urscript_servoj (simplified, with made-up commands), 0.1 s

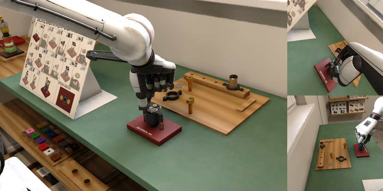R joints 20 -5 128 33 46 -92, 521 -44 89, 1 1 -100, 88 47 1, 0, tips 24 52 155, 26 79 157, 9 64 90, -14 61 80, -31 59 73. Torso joints 391. Base. Camera -20 -633 566, 58 65 -49, 71 -70 -8
servoj([0.3512, -0.0879, 2.2296, 0.5845, 0.8111, -1.5982])
rq_move(255)
set_thumb([0.024, 0.052, 0.155])
set_index([0.026, 0.079, 0.157])
set_middle([0.009, 0.064, 0.090])
set_ring([-0.014, 0.061, 0.080])
set_little([-0.031, 0.059, 0.073])
set_torso([0.391])
set_base([0.000, 0.000, 0.0000])

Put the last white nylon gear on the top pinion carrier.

servoj([0.3528, -0.0852, 2.2281, 0.5848, 0.8119, -1.6012])
set_thumb([0.025, 0.058, 0.152])
set_index([0.028, 0.072, 0.153])
set_middle([0.009, 0.064, 0.091])
set_ring([-0.015, 0.060, 0.082])
set_little([-0.030, 0.059, 0.074])
